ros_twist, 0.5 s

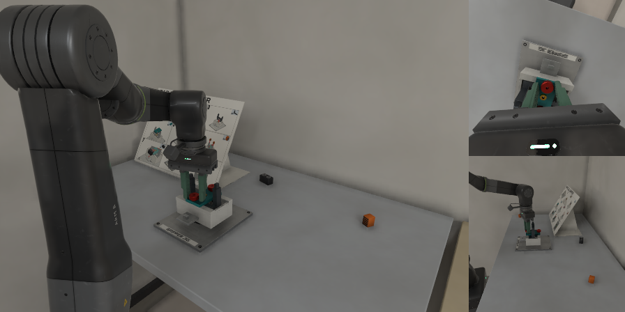R 452 67 895, 0 0 -100, -12 99 0, 32. Base. Camera -154 -327 1284, 84 39 -37, 42 -91 0

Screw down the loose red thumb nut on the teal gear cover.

twist: {linear: {x: -0.001, y: 0.001, z: 0.000}, angular: {x: 0.00, y: 0.00, z: 0.01}}
gripper: {position: 0.013}
cmd_vel: {linear: {x: 0.000, y: 0.000}, angular: {z: 0.000}}
